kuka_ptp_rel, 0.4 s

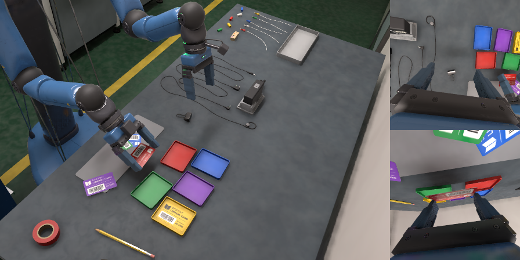R joints 0 13 103 7 -67 -8, 666 -188 62, 75 12 -66, -15 99 0, 85. L joints -13 40 87 2 -108 -166, 673 70 149, 31 -10 -95, -2 -99 10, 94. Torso joints 637. Camera 1082 -627 851, -34 57 -74, 81 58 7

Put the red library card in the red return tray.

R: PTP_REL {A1 -7.94, A2 5.98, A3 -11.84, A4 -6.36, A5 10.39, A6 7.41}
R: GRIP(80.6)
L: PTP_REL {A1 -0.05, A2 -0.04, A3 0.13, A4 -0.04, A5 -0.07, A6 0.03}
